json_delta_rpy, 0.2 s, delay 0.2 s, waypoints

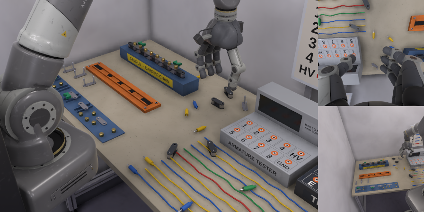R 618 -127 992, 0 2 -100, 35 94 1, 73, tips 0 -56 176, 30 41 178, 0 41 178, -30 41 178. Camera -289 -621 1557, 65 52 -55, 61 -79 -3

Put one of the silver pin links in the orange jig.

{"arm": {"position": {"x": 39.6, "y": -3.4, "z": -20.5}, "rotation": {"roll": 0.5, "pitch": -0.6, "yaw": -9.2}, "grip": 0.35, "thumb": {"thumb_x": 0.0, "thumb_y": 14.9, "thumb_z": 0.0}, "index": {"index_x": 0.0, "index_y": -5.0, "index_z": -0.5}, "middle": {"middle_x": 0.0, "middle_y": -5.0, "middle_z": -0.5}, "ring": {"ring_x": 0.0, "ring_y": -5.0, "ring_z": -0.5}}}
